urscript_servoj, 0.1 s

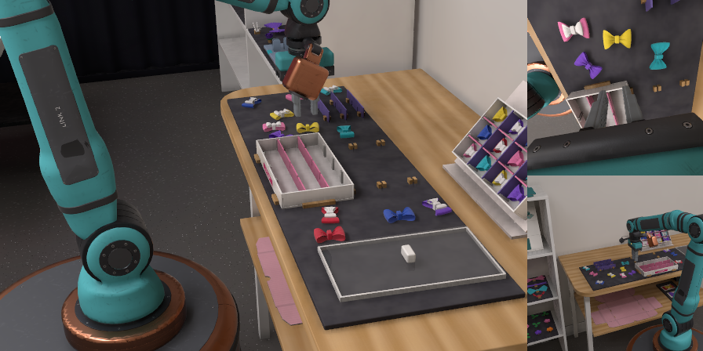R joints -33 -14 125 -1 69 99, 422 227 91, 0 -1 -100, 92 40 0, 24. Camera 676 -1183 658, -22 87 -45, 97 22 -5
servoj([-0.5692, -0.2491, 2.1831, -0.0156, 1.2107, 1.7317])
rq_move(198)

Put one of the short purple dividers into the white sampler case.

servoj([-0.7247, -0.1477, 2.1029, -0.0033, 1.1865, 1.8820])
